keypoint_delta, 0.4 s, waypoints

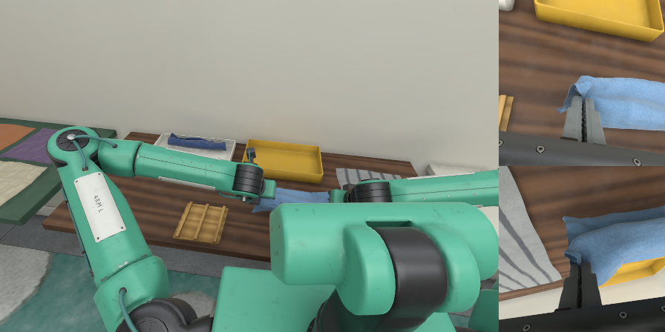R 286 571 550, -5 77 64, -99 -10 5, 3. L 57 571 587, 23 77 59, 97 -11 -23, 3. Base. Camera 698, 2 62 78, 100 -4 0

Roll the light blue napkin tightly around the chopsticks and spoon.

R499457487501515481493513482 L498458486492513484501512482 B500500500
